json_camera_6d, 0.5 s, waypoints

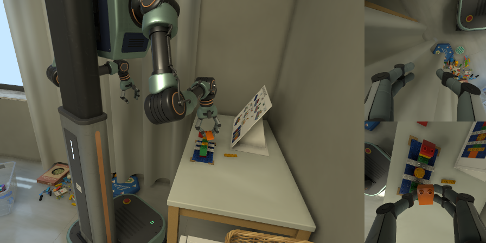R 122 53 1008, 12 86 50, 98 -19 9, 25, tips 0 -21 145, 12 22 146, -12 22 147. L -319 -141 1365, 10 74 67, -72 52 -46, 43, tips 0 31 145, 12 -30 147, -12 -30 147. Base. Camera 569, 6 -92 -40
{"right": {"position": [0.122, 0.053, 1.008], "rotation": [-0.169, -0.477, 0.862, 0.978, -0.188, 0.088], "gripper": 0.025, "thumb": [0.000, -0.021, 0.145], "index": [0.012, 0.022, 0.146], "middle": [-0.012, 0.022, 0.147]}, "left": {"position": [-0.319, -0.141, 1.365], "rotation": [0.684, 0.436, -0.585, -0.722, 0.516, -0.461], "gripper": 0.043, "thumb": [0.000, 0.031, 0.145], "index": [0.012, -0.030, 0.147], "middle": [-0.012, -0.030, 0.147]}, "base": [0.000, 0.000, 0.000]}

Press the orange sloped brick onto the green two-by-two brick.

{"right": {"position": [0.104, 0.087, 0.995], "rotation": [0.162, -0.405, 0.900, 0.986, 0.111, -0.128], "gripper": 0.011, "thumb": [0.000, 0.003, 0.135], "index": [0.012, 0.002, 0.139], "middle": [-0.012, 0.000, 0.139]}, "left": {"position": [-0.318, -0.141, 1.365], "rotation": [0.684, 0.436, -0.585, -0.723, 0.514, -0.462], "gripper": 0.043, "thumb": [0.000, 0.031, 0.145], "index": [0.012, -0.029, 0.146], "middle": [-0.012, -0.030, 0.146]}, "base": [0.000, 0.000, 0.000]}
